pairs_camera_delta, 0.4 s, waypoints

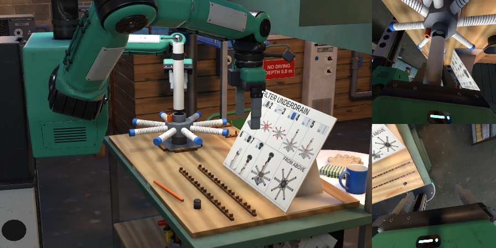R 143 -17 1277, 0 96 28, 19 27 -94, 110. L -28 -138 2075, 4 86 -51, 100 -1 5, 39. Base. Camera 698, -1 -96 -28

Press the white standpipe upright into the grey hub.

R: position x=+0 y=+0 z=+0 | L: position x=+0 y=+2 z=+1 rotation rx=+0.0 ry=-0.1 rz=-0.1 grip=-39 | base forward=+0 left=+0 turn_left=+0.0
